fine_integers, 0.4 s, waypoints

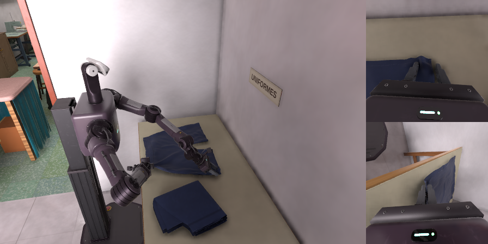R 284 -17 32, 15 80 -58, 0 59 81, 4. L 688 -140 21, 72 -10 -69, -17 -98 -3, 44. Base. Camera 300 -1173 1033, 15 84 -52, 98 -19 -1
28377,-1725,3229,1033,26834,13623,358,68827,-14020,2146,28353,-2679,12298,4418,0,0,0

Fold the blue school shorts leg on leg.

28392,-1755,3251,1028,26830,13621,541,68887,-14008,1817,28355,-2671,12300,4418,8,5,-2
